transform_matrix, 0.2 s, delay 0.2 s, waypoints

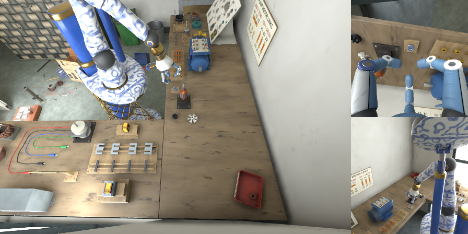R 360 202 109, 25 16 -95, -33 94 7, 36, tips 0 -26 133, 22 13 133, -22 13 133. Base. Camera 860 -264 812, -38 35 -86, 74 67 -5
matrix: -0.910 -0.328 0.252 0.360 -0.295 0.942 0.162 0.202 -0.291 0.074 -0.954 0.109; gripper: 0.036; thumb: 0.000 -0.026 0.133; index: 0.022 0.013 0.133; middle: -0.022 0.013 0.133
base: 0.000 0.000 0.000

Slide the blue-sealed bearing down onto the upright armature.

matrix: -0.909 -0.348 0.230 0.359 -0.320 0.935 0.154 0.202 -0.269 0.066 -0.961 0.071; thumb: 0.000 -0.027 0.133; index: 0.022 0.013 0.132; middle: -0.022 0.012 0.132
